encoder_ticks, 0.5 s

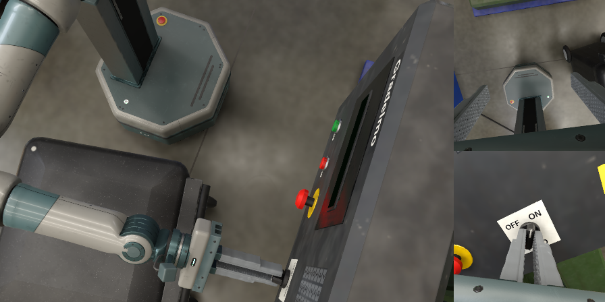R joints 99 98 -108 103 -148 -2 -90, 632 -650 1240, 98 10 -14, 0 -81 -58, 12. L joints 123 4 -88 82 122 -98 80, 516 -85 1393, 0 0 -100, 0 -100 0, 128. Torso joints 835. Camera 535 -643 2116, -7 20 -98, 94 35 0
3174,3166,815,3215,369,2031,1020,12,3449,2099,1045,2978,3440,928,2962,128,835

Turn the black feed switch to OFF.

3354,3178,675,3276,226,2183,681,0,3448,2099,1045,2977,3439,928,2960,128,835
